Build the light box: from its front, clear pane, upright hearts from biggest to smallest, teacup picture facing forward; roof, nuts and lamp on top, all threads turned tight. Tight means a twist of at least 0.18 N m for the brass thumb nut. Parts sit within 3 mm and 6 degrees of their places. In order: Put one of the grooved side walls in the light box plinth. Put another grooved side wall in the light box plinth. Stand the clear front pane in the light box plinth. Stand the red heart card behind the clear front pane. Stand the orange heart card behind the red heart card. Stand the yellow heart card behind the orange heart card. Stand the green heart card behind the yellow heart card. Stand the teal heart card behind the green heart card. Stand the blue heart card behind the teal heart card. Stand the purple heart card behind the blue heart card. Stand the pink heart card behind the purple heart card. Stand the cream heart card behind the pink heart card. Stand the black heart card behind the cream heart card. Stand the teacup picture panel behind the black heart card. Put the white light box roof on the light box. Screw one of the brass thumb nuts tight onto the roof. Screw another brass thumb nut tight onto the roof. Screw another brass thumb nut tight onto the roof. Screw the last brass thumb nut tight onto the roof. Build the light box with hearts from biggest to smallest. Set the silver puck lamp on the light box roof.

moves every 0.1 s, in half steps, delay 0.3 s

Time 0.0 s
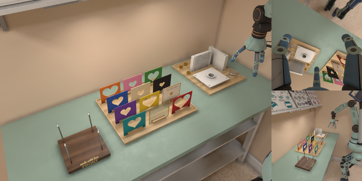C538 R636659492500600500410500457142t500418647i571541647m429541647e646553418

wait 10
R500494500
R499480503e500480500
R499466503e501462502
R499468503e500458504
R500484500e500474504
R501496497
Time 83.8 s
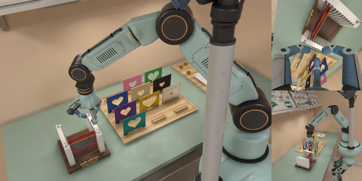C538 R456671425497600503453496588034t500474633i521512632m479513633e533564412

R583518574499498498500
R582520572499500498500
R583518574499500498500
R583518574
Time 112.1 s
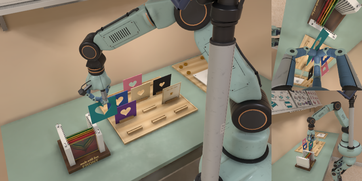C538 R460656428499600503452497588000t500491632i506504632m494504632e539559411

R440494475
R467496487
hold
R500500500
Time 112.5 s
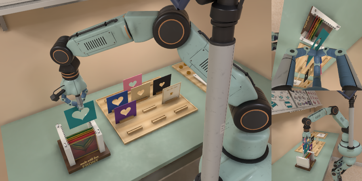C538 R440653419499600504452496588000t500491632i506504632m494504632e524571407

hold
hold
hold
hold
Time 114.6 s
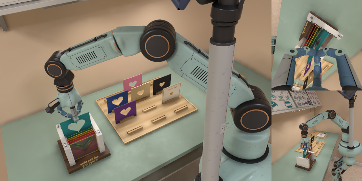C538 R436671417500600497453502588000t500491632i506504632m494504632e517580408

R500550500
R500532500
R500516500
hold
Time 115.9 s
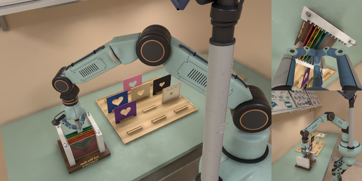C538 R436682417499600497453502588002t500490633i507505632m493505633e514584409

R553478587502498499500
R555498591
R556510592
R555520591502500499500
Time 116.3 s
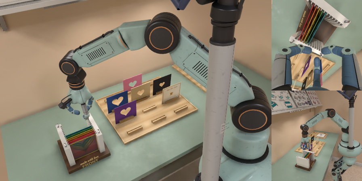C538 R443672430499600497453502588031t500476633i520512632m481512632e521577413

R552524589
R555526591
R555526591502500499500
R555526591
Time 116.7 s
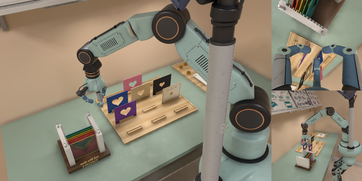C538 R455675450499600498452501588034t500475633i521512633m479513632e527573422

R553526587502498499500
R544522573
R533516556502500499500
R517508530
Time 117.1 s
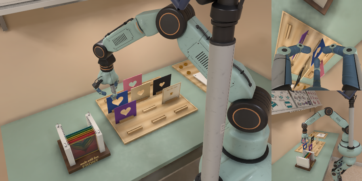C538 R469681471499600499451501587034t500475633i521512633m479513632e533575433

hold
hold
hold
R500500500
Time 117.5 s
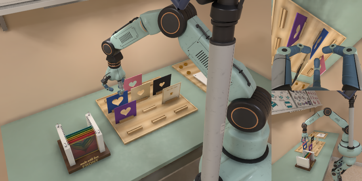C538 R473683479499600499451500587034t500475633i521512633m479513632e534576437

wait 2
R496514506t500506500i496498500m504497500
R493526511502500499500
R495532510t500506500i496498500
R497528503t500499500i499499500m500499500
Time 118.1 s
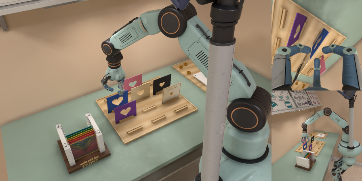C538 R473683479499600500451500587034t500475633i521512633m479513632e534577437

R498526501t500501499i496498498m503498498
R498522501t500501500i498499500m502499500
R500514500t500502499i496498498m504498498
Rt500505497i493496496m507496496
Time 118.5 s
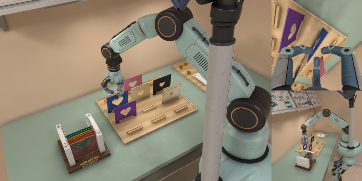C538 R472689481500600500451500587024t500481633i518510633m482510632e532580439

Rt500501499i498499499m501499499
R500500500t500503498i496498498m504498498
Rt500502502i499499503m501500503
hold
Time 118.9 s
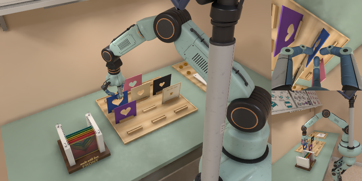C538 R472692481500600500451500587015t500483631i512507630m487507630e531582439

Rt500503502i499499503m501499503
Rt500504501i497498501m503498501
Rt500504500i496498500m504498500
Rt500505500i495497500m504498500
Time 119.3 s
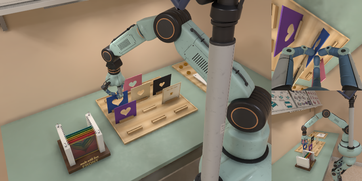C538 R472692481500600500451499587011t500485632i511506632m488507632e531582439

Rt500502500i495497500m504498500
Rt500499500i501500500m504497500
Ri501500499m505497500
Rt500504498i495497496m503498497
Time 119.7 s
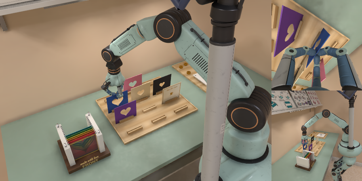C538 R472692481500600500451499587004t500490633i508505633m492505633e531582439

Rt500508496i490494493m506496493
Rt500510494i487493490m509494490
Ri489493491
hold
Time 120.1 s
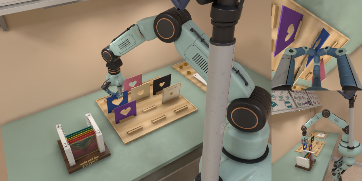C538 R472692481500600500451499587003t500488633i508505633m494504634e531582439

hold
R500476500
R499448498
R495422491
R489408481
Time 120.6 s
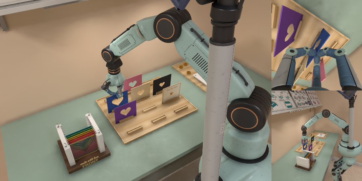C538 R472692481500600500451499587000t500490632i505504632m494504632e532581439

R475408462
R467418444500500500500
R459426434
R457432429502500499500
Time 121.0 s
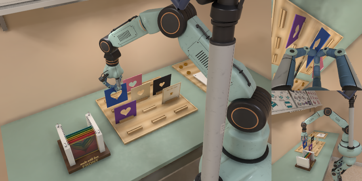C538 R470675478499600501451499587000t500490632i505504632m494504632e535573433

R452440422
R450450418501502502500
R447464413501502502500
R446474411503500501500
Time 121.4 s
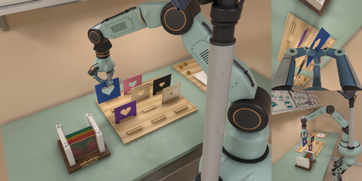C538 R463661465499600502451498587000t500490632i505504632m494504632e535569427

R444490408
R443498408501500502500
R443504408501500502500
R445506409501500502500
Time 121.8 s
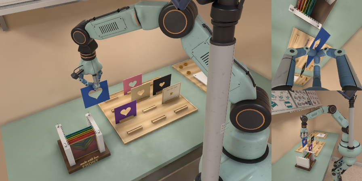C538 R451652447499600504452496588000t500490632i505504632m494504632e531568418

R454508423501500502500
R467506444
R481502473
hold
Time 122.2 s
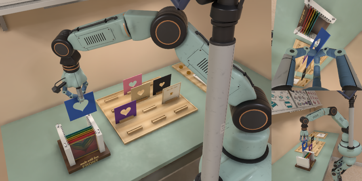C538 R438653425498600505452495587000t500490632i505504632m494504632e522573408

hold
hold
hold
R500500500
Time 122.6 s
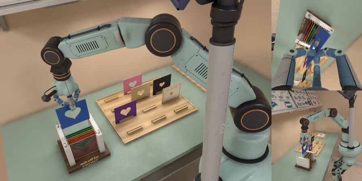C538 R434653419498600505452494588000t500490632i505504632m494504632e520575406

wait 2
R497516497504500494500
R493532494507500489500
R493534494505500490500
R497524497
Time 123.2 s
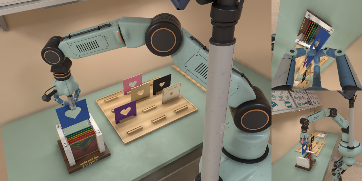C538 R434653420497600505452495588000t500490632i505504632m494504632e520575407

R500514500
R500510500
R497510497
R494510496
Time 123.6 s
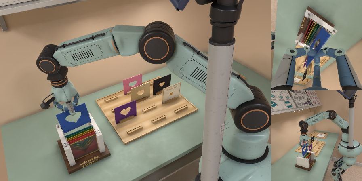C538 R433659419504600508452495587000t500490632i505504632m494504632e516580405

R495510498
R500512500
R505522502498500505500
R510534505495500508500
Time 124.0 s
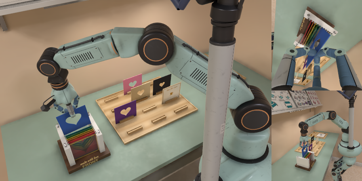C538 R433662418504600508452495587000t500490632i505504632m494504632e515582405

R510548505495500508500
R508560504496500508500
R503564503
R501562502
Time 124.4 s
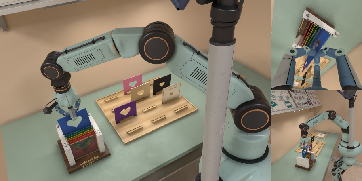C538 R434666419500600506452495587000t500490632i505504632m494504632e516580406

R500550500
R499534498
R502522499
R502512499
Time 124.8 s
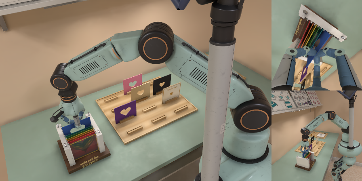C538 R435680419497600505452495588000t500490632i505504632m494504632e515582408

hold
hold
hold
Rt500504498i495496496m505497496
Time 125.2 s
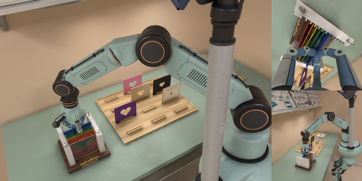C538 R435685419497600505452494588000t500490632i505504632m494504632e514585408

R500494500t500500499i499500500m501500500
R500478500t500498500i502501500m498501500
R503460503t500495500i504502500m496502500
R518450515t500489501i510505500m491505500
R536450529t500483501i514507500m487507500
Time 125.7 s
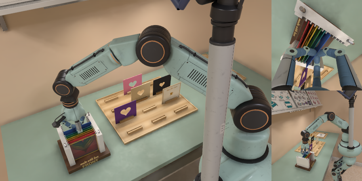C538 R435683419497600505452494588002t500489632i506505633m493505633e514584408

R555460546499500498500t500489500i513506500m488506500
R568474558m492504500
R574492562497500497500
R576506561
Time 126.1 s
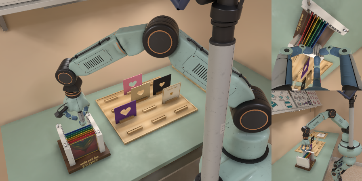C538 R440674424497600505452494587025t500476633i516510632m484510633e519578409

R576518561497500499500
R576522561
R573524560499498496500
R573526560
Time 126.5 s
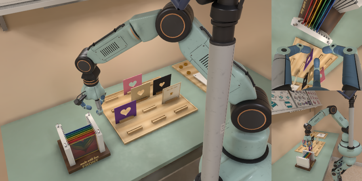C538 R459674438498600503452497588035t500474632i522512632m478513633e531567417

R571526559499500498500
R570526557497500499500
R558522547
R545516535
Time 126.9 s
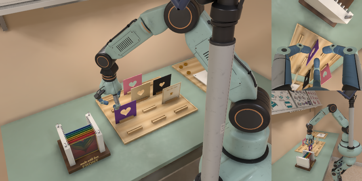C538 R475680451499600501451498587035t500474632i522512632m478513633e538564423

R523508517
R507502506
hold
hold
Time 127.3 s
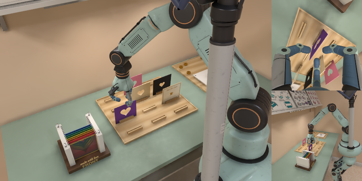C538 R484683459499600500451499587035t500474632i522512632m478513633e541564427

hold
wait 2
R496514506499500498500t500507500i496498500m504497500
R493528511
R495532510m505497500
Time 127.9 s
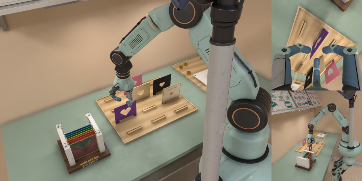C538 R484683459499600500451499587035t500474632i522512632m478513633e542564427

R498530505t500503500i496498500m504498500
R499526503t500500499i497498499m503499498
R500524500t500501500i498499500m501500500
R500514500t500501499i497498499m504498498
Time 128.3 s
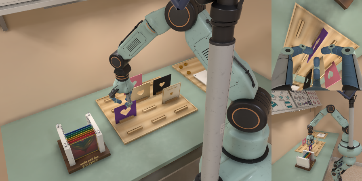C538 R483689461500600500451500587024t500481632i518511632m482510633e539567429

Rt500499501i501500501m500500501
Rt500502499i496498498m504498498
Rt500500501i501500501m499501501
Rt500505501i496498501m503498501
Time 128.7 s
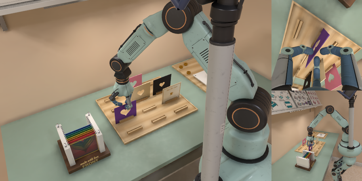C538 R483693461500600500451500587019t500481632i515509632m485508632e537569431

Rm503498501
Rt500505500i496498501
Rt500505500i495497500m504497500
Rt500505500i495497500m504498500
Rt500505500i495497500m504498500
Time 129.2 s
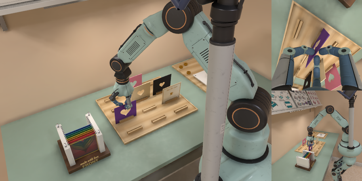C538 R483693461500600500451500587012t500486633i512507633m488507633e537569431

Rt500500499i495497500m505497500
Rt500501499i498499499m501499499
Rt500504497i495496495m504497496
Rt500509495i492495492m507496493
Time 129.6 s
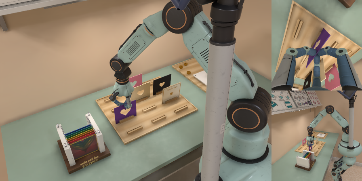C538 R483692461500600500451500587004t500490634i508505634m492505633e537569430

Rt500510494i490493491m509494492
Rm509494492
hold
Ri491493492
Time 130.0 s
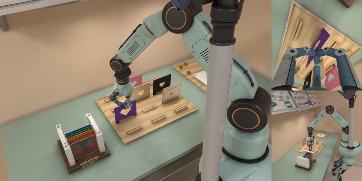C538 R483693461500600500451500587001t500491633i506505632m494505632e537569431

hold
R500496500
R500476500m509493493
R499450498
R491422493
R481406484
R462408472500502500500
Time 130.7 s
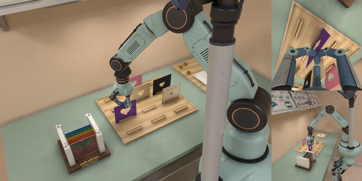C538 R483689461500600500451500587000t500491633i505505632m494505632e539567429

R446418458
R434428448502500499500
R430438443
R421452437501500502500
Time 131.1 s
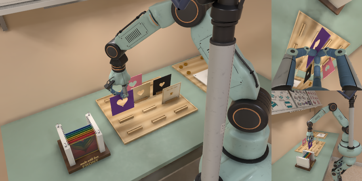C538 R479672458500600501451499587000t500491633i505505632m494505632e543562424

R418468434501502502500
R416480433503502501500
R413486432503500503500
R412488430
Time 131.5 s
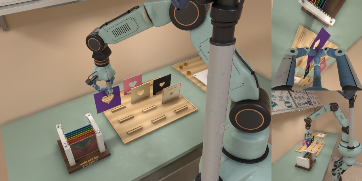C538 R461658444500600502452498588000t500491633i505505632m494505632e536563416

R418490434501500502500
R430492445
R446494458501500502500
R470498477
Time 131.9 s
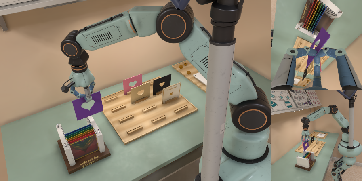C538 R445654431499600504452496588000t500491633i505505632m494505632e527569412

hold
hold
hold
hold
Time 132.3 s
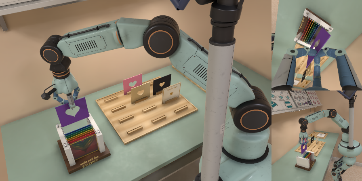C538 R433653422499600505452495588000t500491633i505505632m494505632e519577407

hold
hold
R497516497504500494500
R493532494508500488500
R493532494
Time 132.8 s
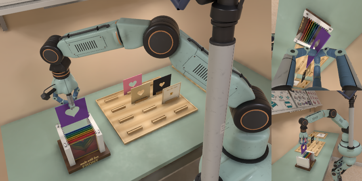C538 R433653422498600504452495588000t500491633i505505632m494505632e519577408

R497522497501500497500
R503516501
R501512502
R496510500
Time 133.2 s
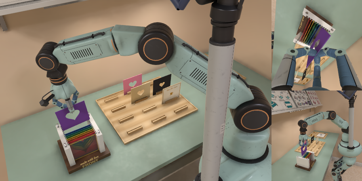C538 R432658421504600508452495587000t500491633i505505632m494505632e515582406

R492508496
R497510497
R500514500
R505522502500500504500
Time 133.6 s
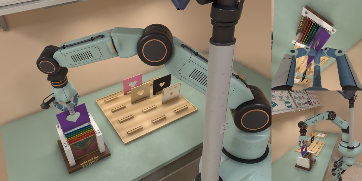C538 R432661421504600508452495588000t500491633i505505632m494505632e514583406

R508534505496500508500
R510548505495500508500
R508560504496500506500
R504566500497500503500
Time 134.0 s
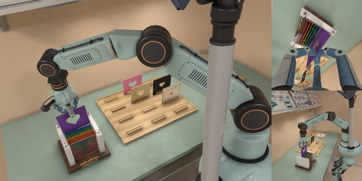C538 R432665421502600507452494588000t500491633i505505632m494505632e515582407

R500562500499500503500
R500550500
R500534500
R500520500
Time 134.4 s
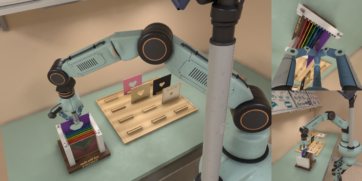C538 R433677421498600505452495588000t500491633i505505632m494505632e515583408

R500510500
R500504500
hold
hold
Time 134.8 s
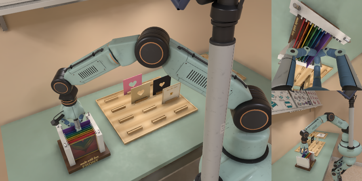C538 R433685421498600505452495588000t500491633i505505632m494505632e513586409

Rt500506496i493495494m507495495
R500494500t500502499i498498498m502498498
R503474501t500499500i501500500m499500500
R505452509t500497500i503502500m497502500
R519440529t500495500i504503500m496503500
